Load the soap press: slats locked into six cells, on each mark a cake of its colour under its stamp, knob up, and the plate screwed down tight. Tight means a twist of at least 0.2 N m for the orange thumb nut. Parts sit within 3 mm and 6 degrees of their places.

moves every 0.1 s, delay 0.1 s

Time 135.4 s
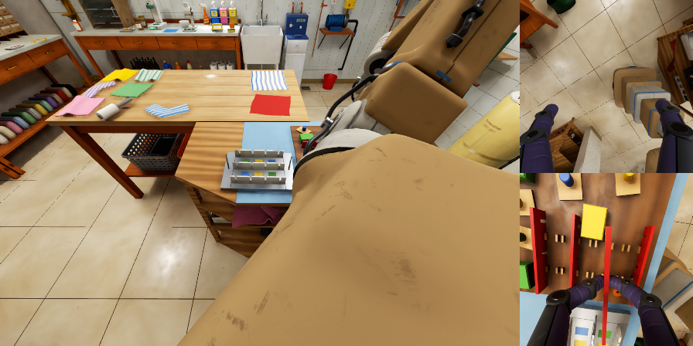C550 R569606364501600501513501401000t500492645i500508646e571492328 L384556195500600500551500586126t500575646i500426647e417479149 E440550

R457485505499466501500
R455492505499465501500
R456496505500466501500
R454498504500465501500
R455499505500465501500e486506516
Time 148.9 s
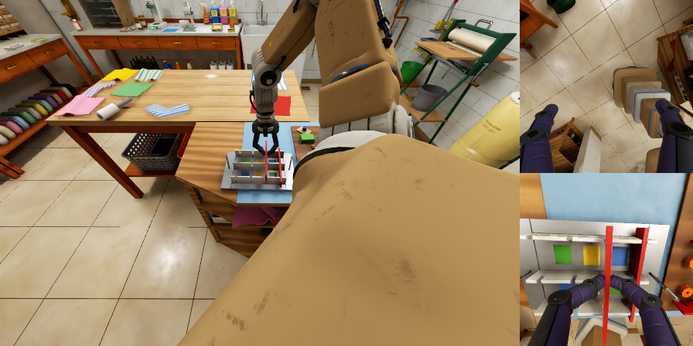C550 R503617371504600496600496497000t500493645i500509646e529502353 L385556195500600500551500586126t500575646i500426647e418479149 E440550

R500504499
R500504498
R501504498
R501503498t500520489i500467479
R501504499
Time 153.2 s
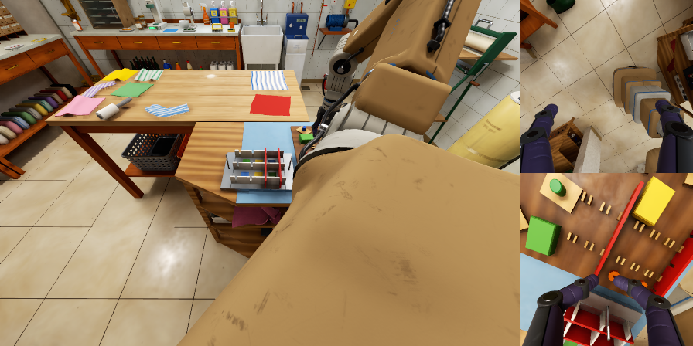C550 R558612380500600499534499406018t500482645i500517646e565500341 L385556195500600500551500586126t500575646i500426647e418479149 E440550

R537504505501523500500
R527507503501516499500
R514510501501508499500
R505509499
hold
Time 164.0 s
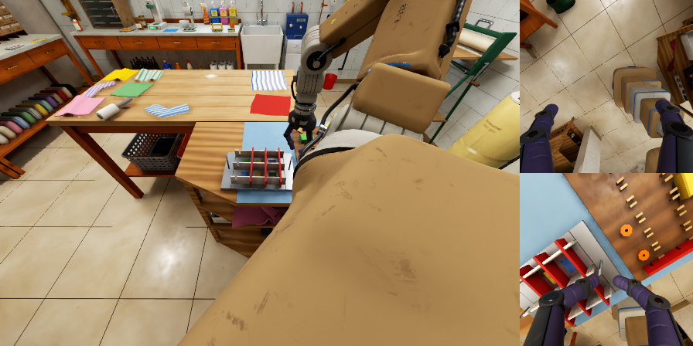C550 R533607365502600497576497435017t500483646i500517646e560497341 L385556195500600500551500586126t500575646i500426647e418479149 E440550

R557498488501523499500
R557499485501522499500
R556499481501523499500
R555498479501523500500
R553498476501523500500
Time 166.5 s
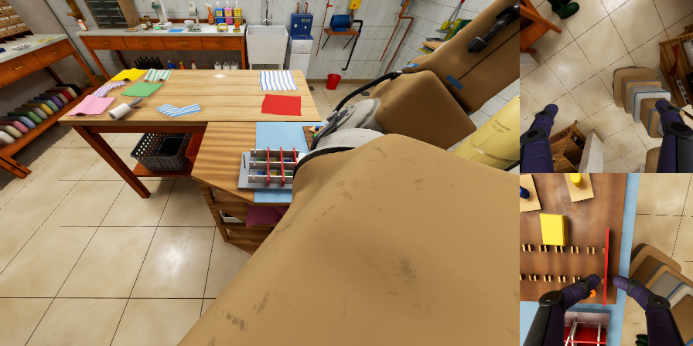C550 R591606344500600500499500400017t500483646i500517646e580490311 L385555195500600500551500586126t500575646i500426647e417479149 E440550

hold
hold
hold
hold
R502504499
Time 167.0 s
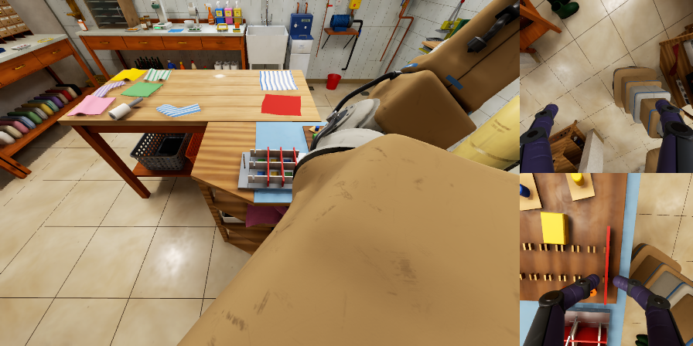C550 R590606344501600500499500400017t500483646i500517646e580490312 L385556195500600500551500586126t500575646i500426647e417479150 E440550

R501510499
R502519498
R502526498500500501500
R503529498
R502528498
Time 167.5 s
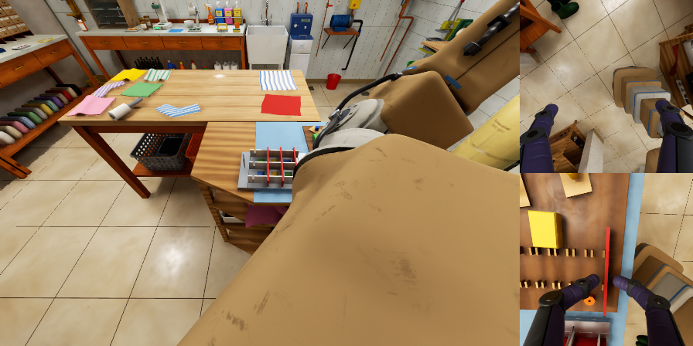C550 R591616344500600500499500400017t500483646i500517646e583495315 L384556195500600500551500586126t500575646i500426647e417479150 E440550

R501525499
R500522499
R500517499
R500511498
hold
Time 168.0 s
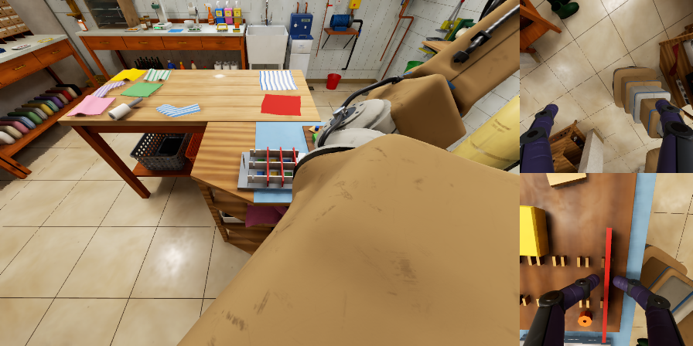C550 R591628344499600500499500400017t500483646i500517646e587506320 L384556195500600500551500586126t500575646i500426647e417479149 E440550

hold
hold
R500499499t500505500i500496500
hold
Rt500505500
Rt500505500i500496500
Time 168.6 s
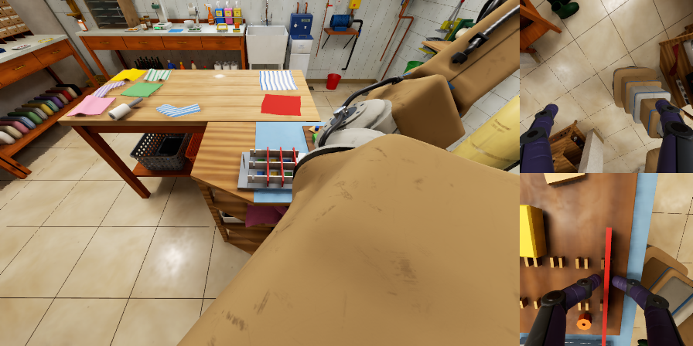C550 R591629344500600500499500400011t500486646i500514646e587507321 L384556195500600500551500586126t500575646i500426647e417479150 E440550

Rt500505500i500496500
Rt500505500i500496500
Rt500503500i500499500
Rt500508496i500488495
Rt500516491i500476487
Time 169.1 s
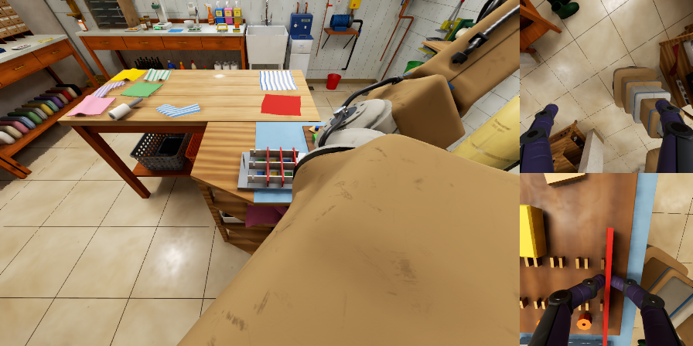C550 R591629344500600500499500400003t500492647i500512647e587507321 L384556195500600500551500586126t500575646i500426647e417479150 E440550

Rt500522486i500467479
R500495499t500520487i500468480
R500489499t500520488
R500479499i500468481
R499467499500499500500t500520489
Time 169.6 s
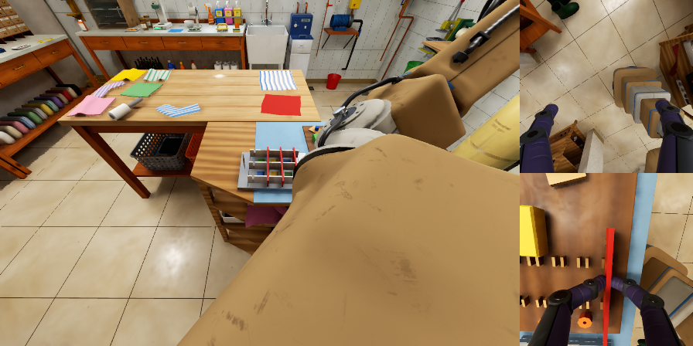C550 R591627344500600500499500400000t500494645i500510646e587505320 L384556195500600500551500586126t500575646i500426647e417479149 E440550

R496459501500497500500
R492456503500496500500
R486460507500493501500
R479467511500489501500
R474474514500487500500e472478509
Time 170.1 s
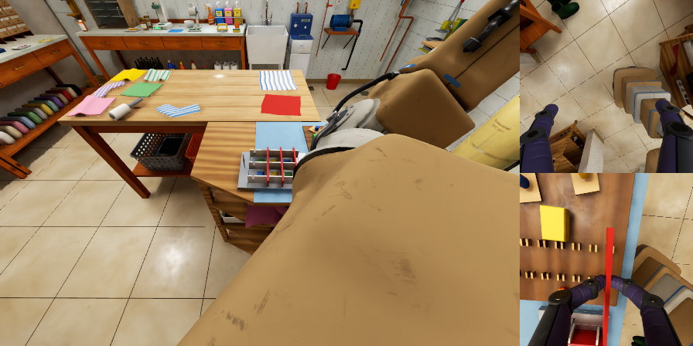C550 R588608346500600500505500400000t500494645i500510646e580491314 L384556195500600500551500586126t500575646i500426647e417479150 E440550

R465484518500483500500e467482520
R455493522500479501500e471491524
R449498523500476501500
R449499521500476501500
R449499518500477501500
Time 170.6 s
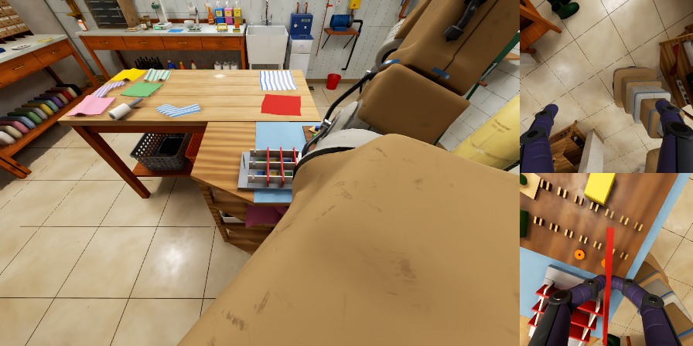C550 R568601356500600500537500407000t500494645i500510646e566484323 L384556195500600500551500586126t500575646i500426647e417479149 E440550

R447499516500478501500e484505520
R445499513500478501500e493511518
R446498510500477501500e496514518
R444498507501476501500
R445498503501477501500
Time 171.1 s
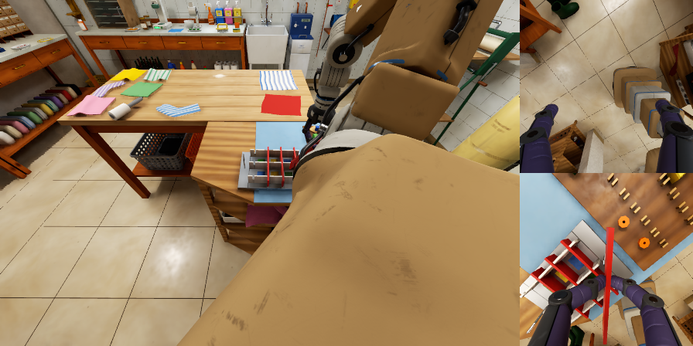C550 R541601365500600499571499430000t500494645i500510646e559487333 L385556195500600500551500586126t500575646i500426647e418479149 E440550

R444499502500476501500
R444498504500475500500e471511522
R445498507500476501500
R446499510500477501500
R450505510500478501500e459512516
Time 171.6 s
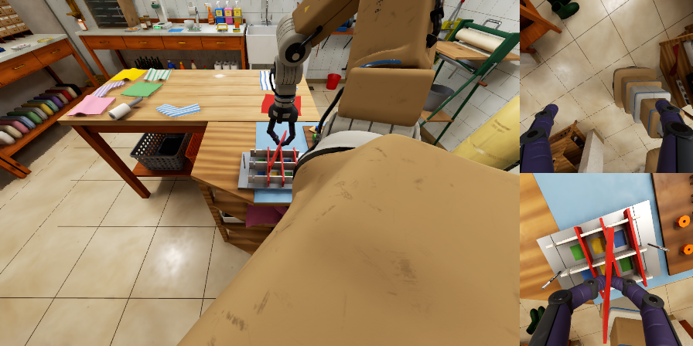C550 R512601368501600499594499466000t500494645i500510646e545492344 L385556195500600500551500586126t500575646i500426647e418479149 E440550

R455512510500480501500e463518517
R468521508501486502500e471521515
R481527505501491502500e477521513
R492524502e484518510
R498516500e491513506
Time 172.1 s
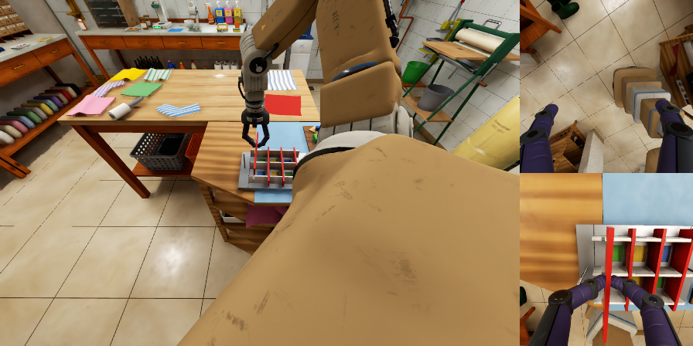C550 R493610373500600499600500495000t500494645i500510646e527500351 L385556195500600500551500586126t500575646i500426647e418479149 E440550

R500508499e496508503
R501502499e498504502
Re498501501
hold
hold
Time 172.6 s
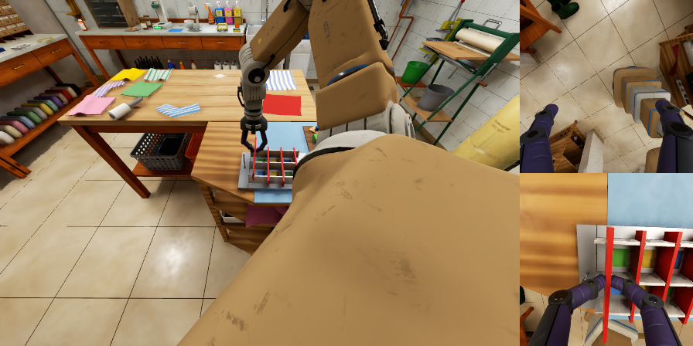C550 R492615373499600499600501496000t500494645i500510646e526503353 L385556195500600500551500586126t500575646i500426647e418479149 E440550

R500499499498499498500
R499500499497499497500
R499501499496500496500
R499502498496500496500
R500503498497500497500
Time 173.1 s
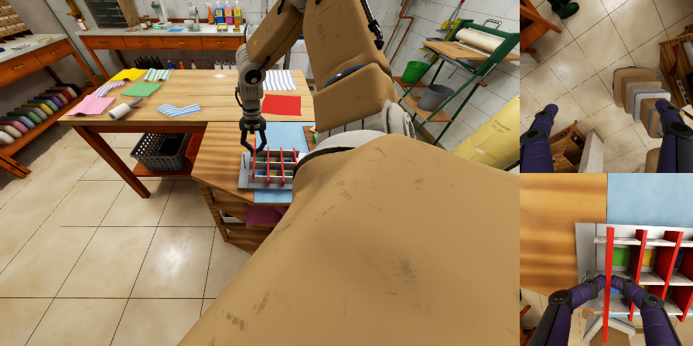C550 R491616373503600496600497497000t500494645i500510646e522504353 L385556195500600500551500586126t500575646i500426647e418479149 E440550

R500504498
R500504499
R501504499
R501504499
R501504498i500468480
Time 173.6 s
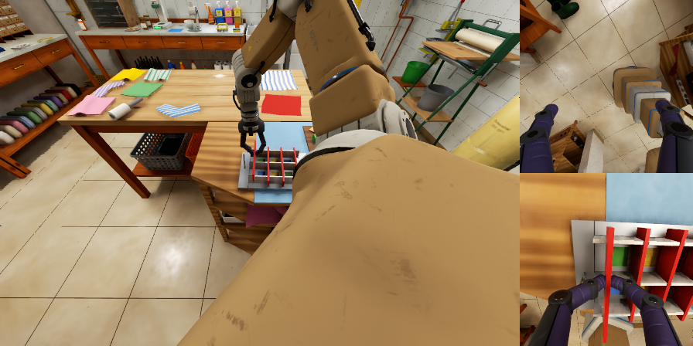C550 R491619373506600493600494497000t500494645i500510646e519507354 L385556195500600500551500586126t500575646i500426647e418479149 E440550

R500504499
R500504499
R501504499
R501504499
R501504499
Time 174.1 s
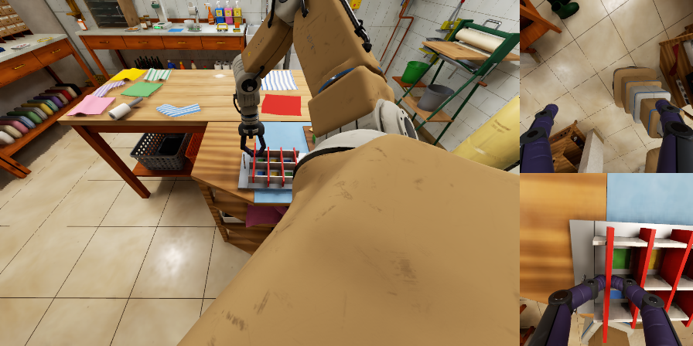C550 R491622373506600493600494497000t500494645i500510646e518509355 L385556195500600500551500586126t500575646i500426647e418479149 E440550

R501504499
R501504498
R501505498
R500505499
R500504499
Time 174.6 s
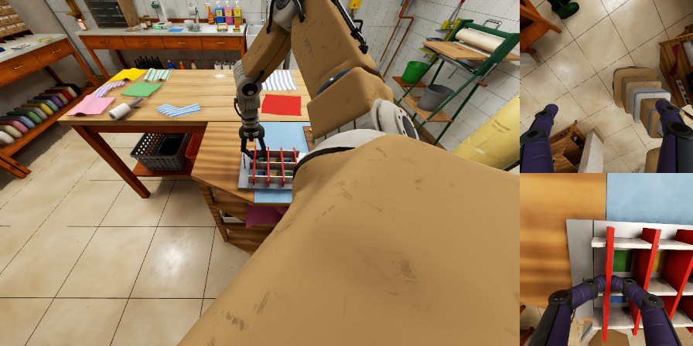C550 R491625373506600493600494497000t500494645i500510646e517511355 L385556195500600500551500586126t500575646i500426647e418479149 E440550

R501503499
R501502499
R501501499
hold
hold
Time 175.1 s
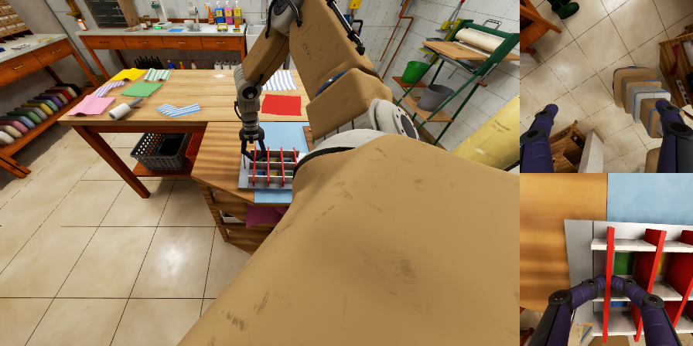C550 R491627373506600493600494497000t500494645i500510646e516512356 L385556195500600500551500586126t500575646i500426647e418479149 E440550

R501499499
hold
hold
hold
R501498499
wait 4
Rt500510495i500482491
Rt500501500i500499500
Rt500498500i500502500
Rt500496500i500504500
hold
hold
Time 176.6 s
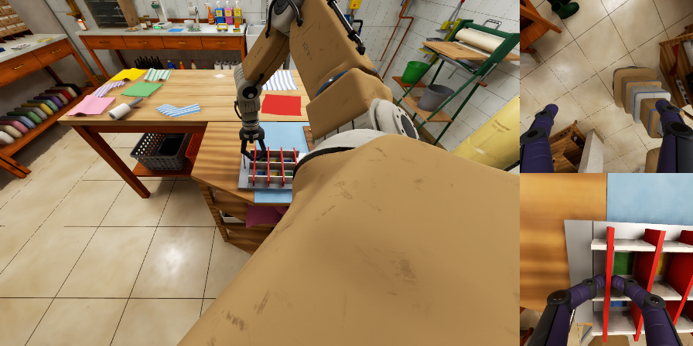C550 R491627373506600493600494497005t500491645i500512646e517512356 L385556195500600500551500586126t500575646i500426647e418479149 E440550

Rt500497500
Rt500496500
R500496499t500496501i500501501
R501491498
R504482498500501500500
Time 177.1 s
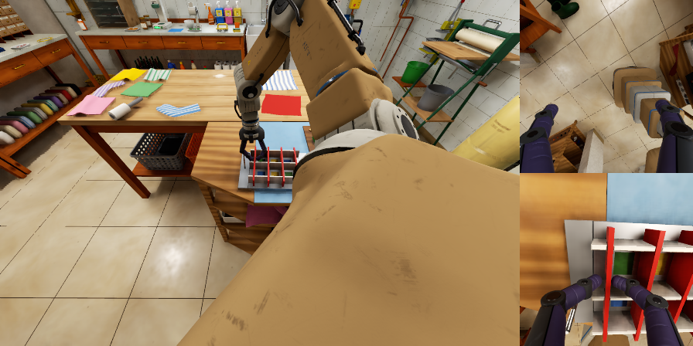C550 R491626373506600493600494497013t500485646i500515646e517512356 L385556195500600500551500586126t500575646i500426647e418479149 E440550

R510471498500504500500
R519466499500507500500
R528466499501511500500
R538472499501515499500
R547478500501518499500
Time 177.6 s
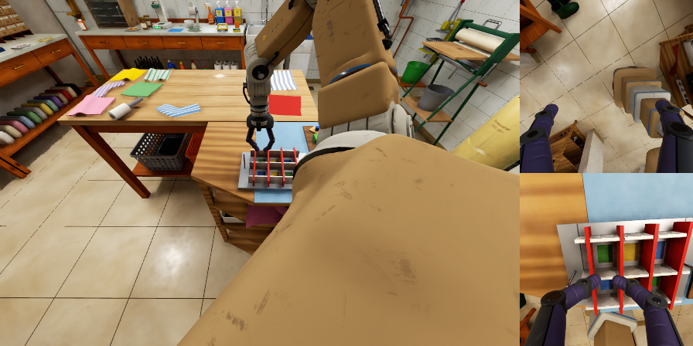C550 R500612373504600494599495485014t500485646i500515647e528503353 L385556195500600500551500586126t500575646i500426647e418479149 E440550

R553484500501520499500
R555490499501521499500
R556495499501522499500
R556497498501522499500
R556498498501521499500e527494484
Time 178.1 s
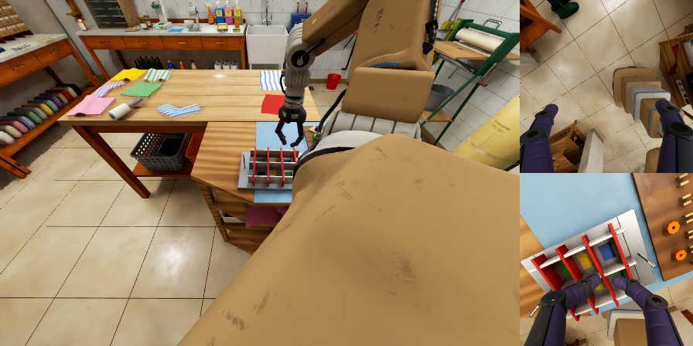C550 R526607373502600494587496450014t500485646i500515647e552499346 L385556195500600500551500586126t500575646i500426647e418479149 E440550

R557498499501522498500
R556499499501522498500
R555499498502521499500
R555498498502521499500
R556498499502522499500
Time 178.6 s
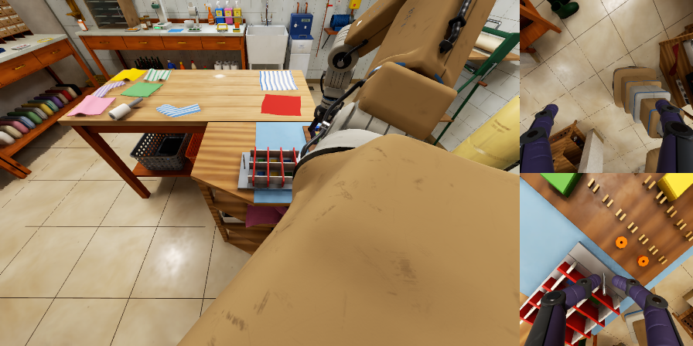C550 R555607373501600496561496421014t500485646i500515647e565497337 L385556195500600500551500586126t500575646i500426647e417479149 E440550

R557499499501522499500
R555499499501521499500
R556500499502521499500
R555502499502521499500
R551505498502520499500
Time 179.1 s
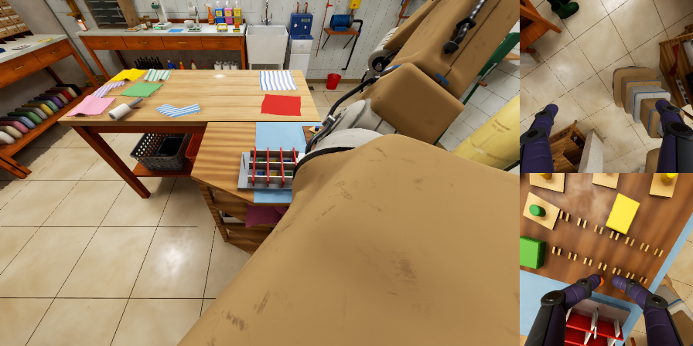C550 R584608373500600498527498404014t500485646i500515647e574499331 L385556195500600500551500586126t500575646i500426647e417479149 E440550

R546508499501518499500
R537512499501515499500
R531517499501512500500
R522518498501509500500
R512516499501505499500
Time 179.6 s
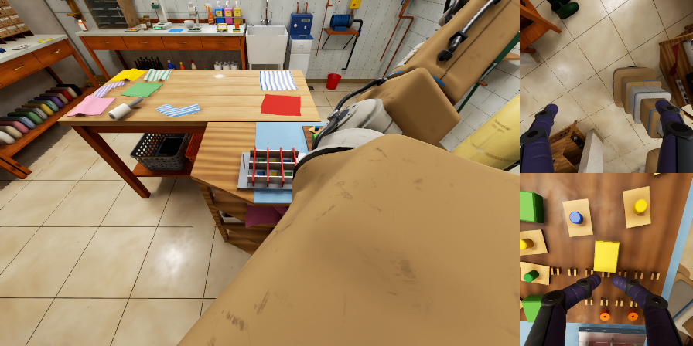C550 R604614373499600499499499400014t500485646i500515647e581508331 L384556195500600500551500586126t500575646i500426647e417479149 E440550

R505510499
R501504498
hold
hold
hold
Rt500488500i500511500
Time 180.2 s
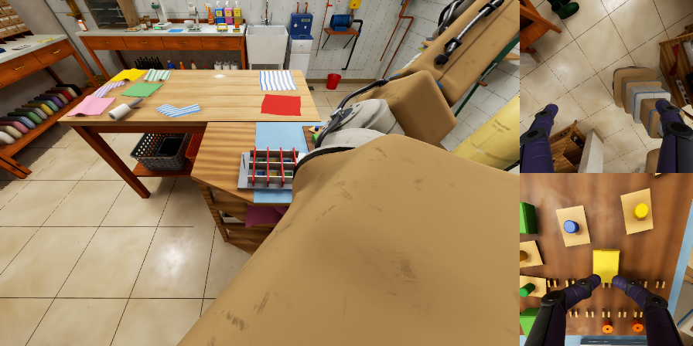C550 R606618373500600499496499400014t500485646i500515647e582512332 L384556195500600500551500586126t500575646i500426647e417479149 E440550

Rt500477500i500523500
R500499499t500478500i500522500
hold
hold
hold
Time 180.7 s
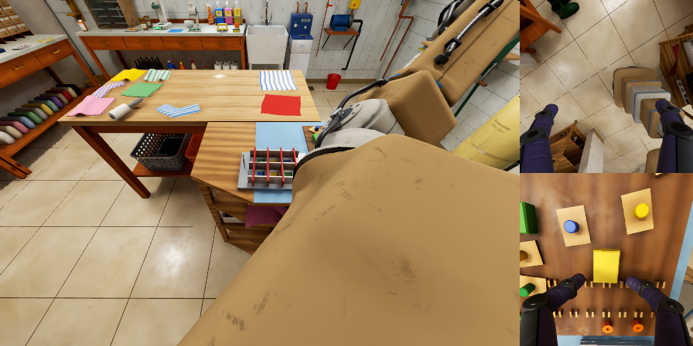C550 R606619373500600500496500400057t500462646i500536647e582512332 L384556195500600500551500586126t500575646i500426647e417479149 E440550

hold
hold
R500502499
R501508499
R501517499
R501524499
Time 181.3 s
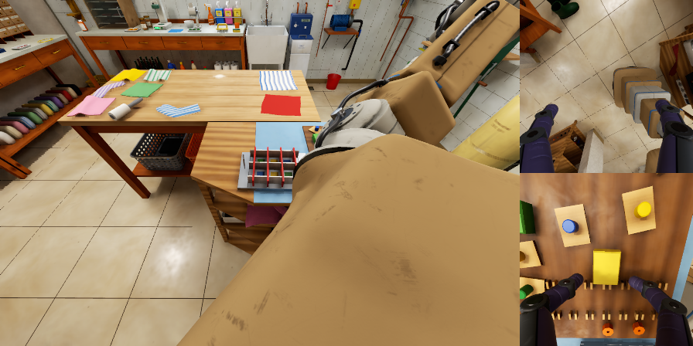C550 R606621373500600499496499400061t500461646i500538647e582513333 L384556195500600500551500586126t500575646i500426647e417479149 E440550

R500524499
R500517499
R500510498
hold
hold
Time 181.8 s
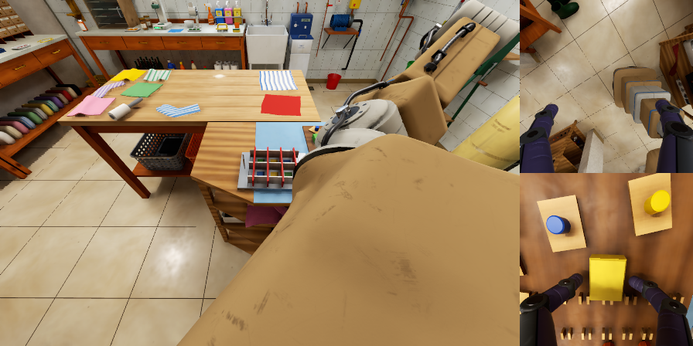C550 R606631373500600499496499400061t500461646i500538647e583521336 L384556195500600500551500586126t500575646i500426647e417479149 E440550

hold
R500499499
Rt500505500i500495500
hold
Rt500505500i500495500
Rt500505500i500495500
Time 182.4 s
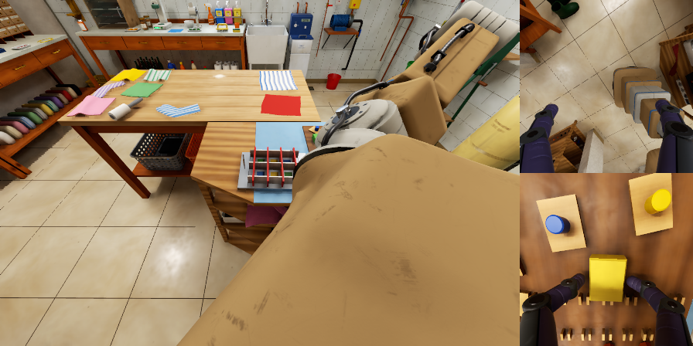C550 R606631373500600500496500400053t500465646i500535647e583521336 L384556195500600500551500586126t500575646i500426647e417479149 E440550

Rt500506500i500495500
Rt500506500i500494500
Rt500506500i500494500
Rt500503499i500495499
Rt500508498i500488497
Rt500513496i500480494
R501497499t500514496i500479494
R500492499t500515496i500479494
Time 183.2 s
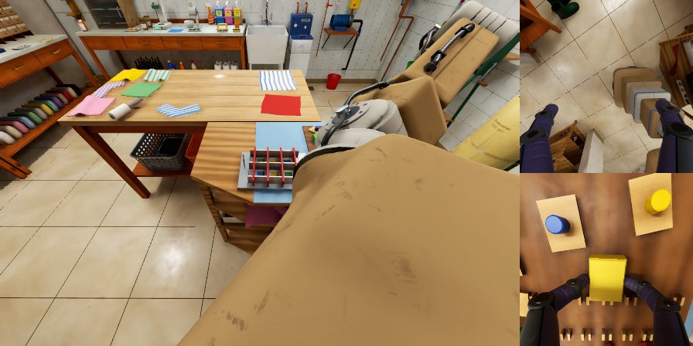C550 R606631373500600500496500400042t500471646i500530647e583521336 L384556195500600500551500586126t500575646i500426647e417479149 E440550

R500485498
R496474498500498500500i500479494
R493464497500496500500
R486459496500493500500
R479461495500490501500
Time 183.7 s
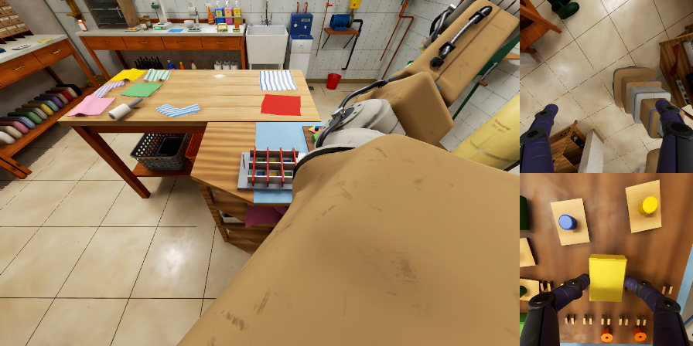C550 R604622373501600500499500400041t500472646i500530647e582513333 L384556195500600500551500586126t500575646i500426647e417479149 E440550

R469465494500486501500e491469487
R462471492500482501500
R454477491499478501500
R450483490499476500500
R447490490500474500500
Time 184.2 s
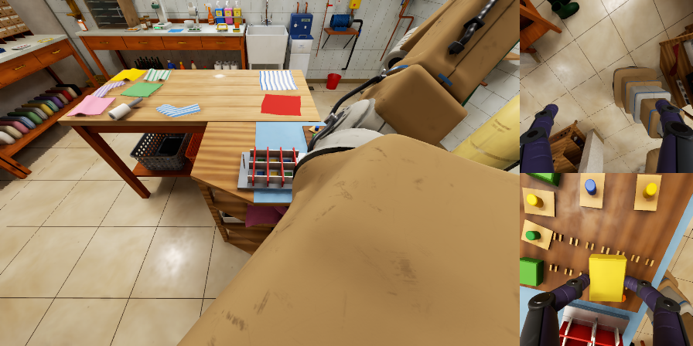C550 R588605370501600500526500403041t500472646i500530647e576497327 L384556195500600500551500586126t500575646i500426647e417479149 E440550

R446494489500474501500
R447497489499474501500
R447498490499474501500
R446499490500474501500
R446499489500474501500
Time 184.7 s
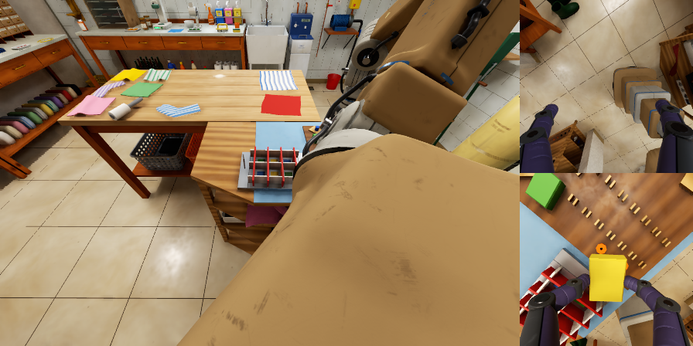C550 R560603366501600500567499426041t500472646i500530647e568490329 L385556195500600500551500586126t500575646i500426647e417479149 E440550

R446499489500474501500
R445500489499474501500
R446503489499474501500
R448506490500475501500
R454509491500478501500
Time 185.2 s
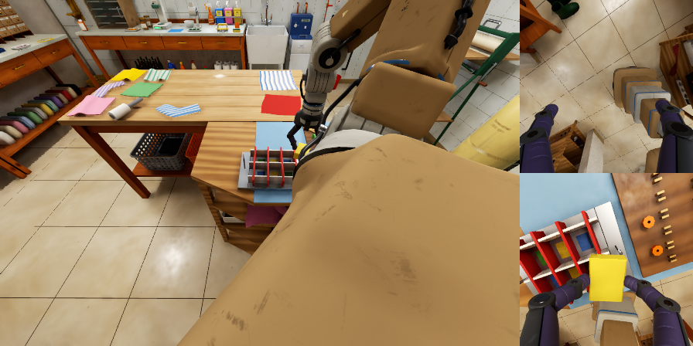C550 R532604361501600500593499464041t500472646i500530647e558490337 L385556195500600500551500586126t500575646i500426647e418479149 E440550

R462512492500482501500
R470517494500486501500
R477521495500489501500
R486520496500493501500
R494514498
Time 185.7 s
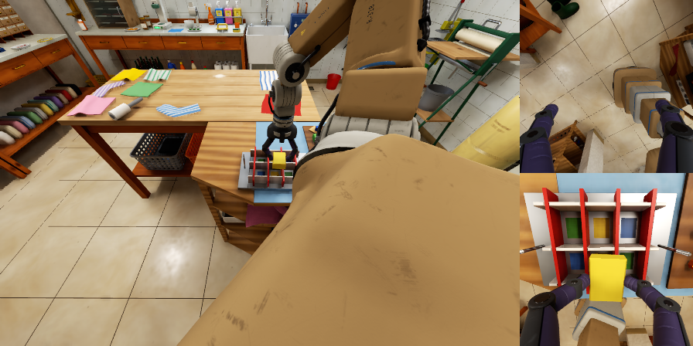C550 R512614358501600500600499496041t500472646i500529647e544500350 L385556195500600500551500586126t500575646i500426647e418479149 E440550

R499507499
R501501498
R501498498501500500500
hold
hold
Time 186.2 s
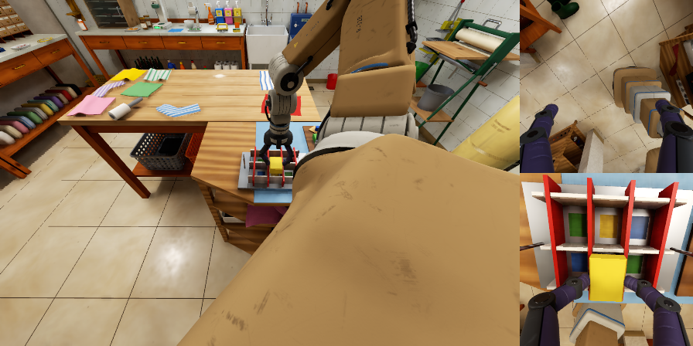C550 R511617357501600500600499497041t500472646i500530647e544502351 L385556195500600500551500586126t500575646i500426647e418479149 E440550

Rt500513497i500481495
R501500499t500510497i500485496
R501503499t500508498i500487497
R501504498500499500500t500507498i500489497
R501504498t500507499i500490498
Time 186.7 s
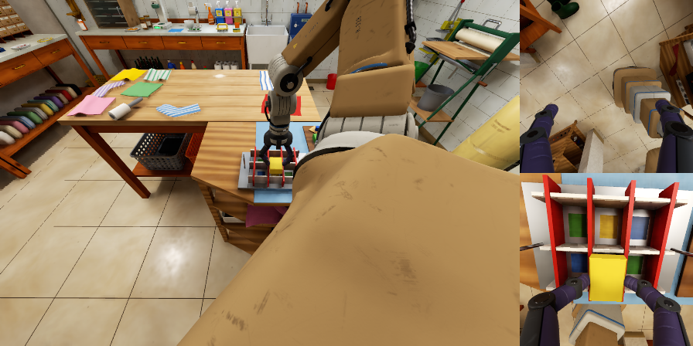C550 R512618358501600500600499497042t500471646i500530647e543503351 L385556195500600500551500586126t500575646i500426647e418479149 E440550

R501504498t500506499i500491498
R501504499i500492499
R501504499t500506499
R500503499t500505499i500493499
R500502499
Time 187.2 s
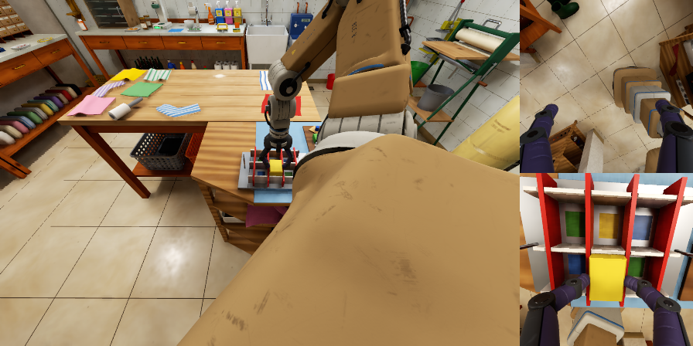C550 R512621357501600500600499498043t500471646i500530647e543505353 L385556195500600500551500586126t500575646i500426647e418479149 E440550

hold
hold
Ri500493498
hold
Rt500502499i500496499
Rt500499500i500500501
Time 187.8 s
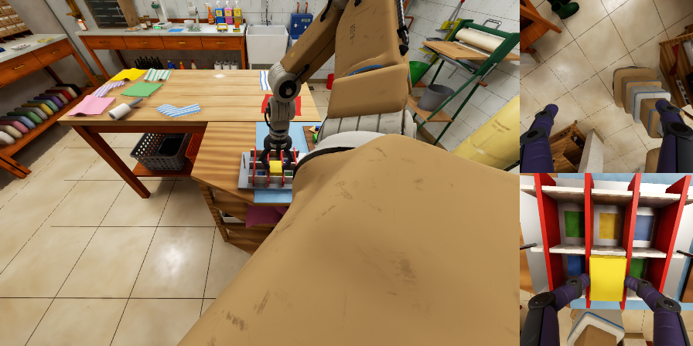C550 R512622357501600500600499498043t500471646i500530647e543506353 L385556195500600500551500586126t500575646i500426647e418479149 E440550

Rt500498500i500502500
Rt500496500i500504500
Rt500497500
Rt500497500i500502500
Rt500499500i500500499
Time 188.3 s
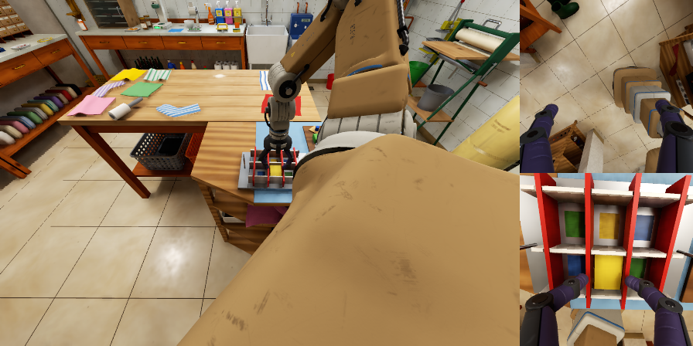C550 R512622357501600500600499498050t500467646i500534647e543506353 L385556195500600500551500586126t500575646i500426647e418479149 E440550

Ri500499500
R501495499
R502489499
R505479500500502500500
R511467502501505500500
R523465507500510500500e520473477
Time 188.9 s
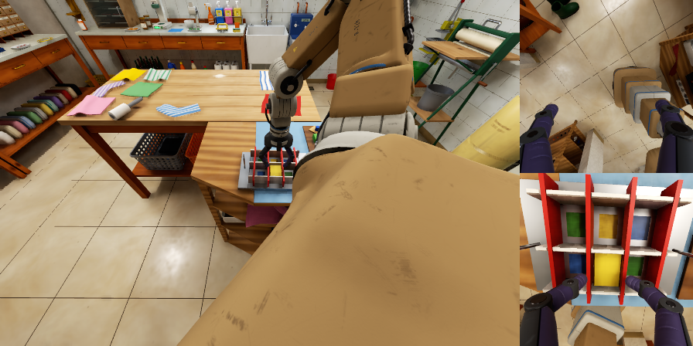C550 R512618358501600500600499497050t500466646i500533647e545503351 L385556195500600500551500586126t500575646i500426647e418479149 E440550

R537473513500516500500e526478476
R548484515500521500500e528487478
R556492513500524500500e528492480
R558497507500525499500
R558499500500525499500
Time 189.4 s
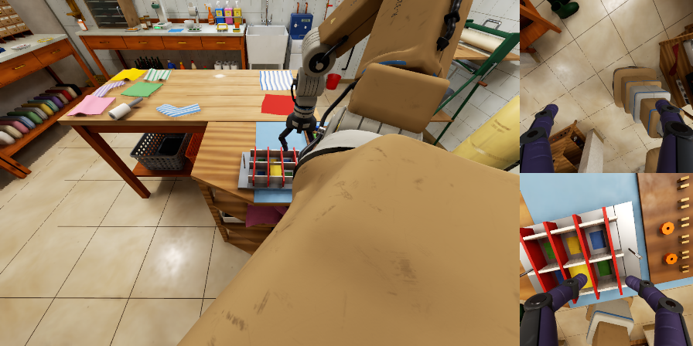C550 R532606364500600500594500467050t500466646i500533647e558493339 L385556195500600500551500586126t500575646i500426647e418479149 E440550

R557499492500525499500
R558499485500525500500
R556498481500525500500
R555498479500526499500
R555498477500527499500
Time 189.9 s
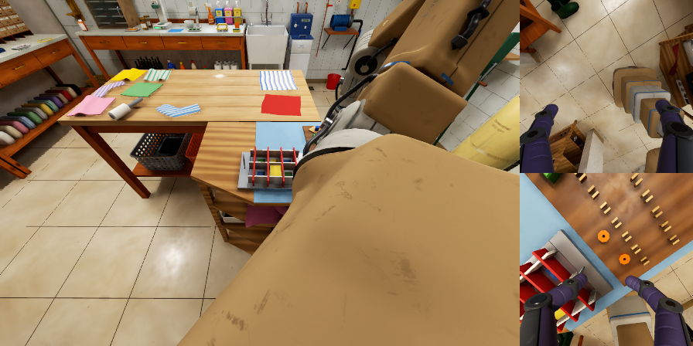C550 R561607360500600500571500429050t500466646i500533647e570491327 L385556195500600500551500586126t500575646i500426647e417479149 E440550

R555499477500528499500
R556499478500528500500
R556498482500528500500
R555498487500526499500
R553499491500525499500
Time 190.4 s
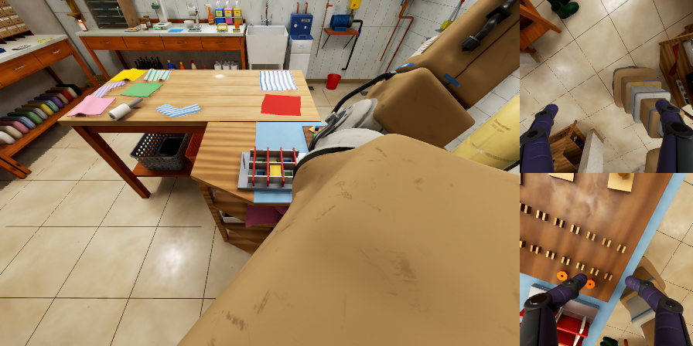C550 R589607349499600500528500404050t500466646i500533647e579491315 L385556195500600500551500586126t500575646i500426647e417479149 E440550

R543499493500520499500
R530498495500514500500
R516498497500507500500
R506499499500503499500
R501499499
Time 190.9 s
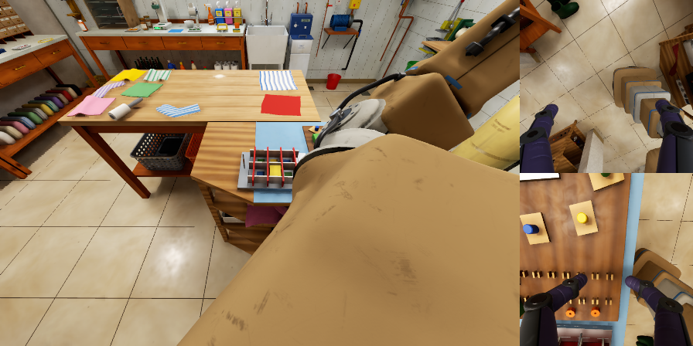C550 R608607346499600500497500400050t500466646i500533647e584496312 L384556195500600500551500586126t500575646i500426647e417479150 E440550

hold
hold
B499499500
B494494500
B488488501
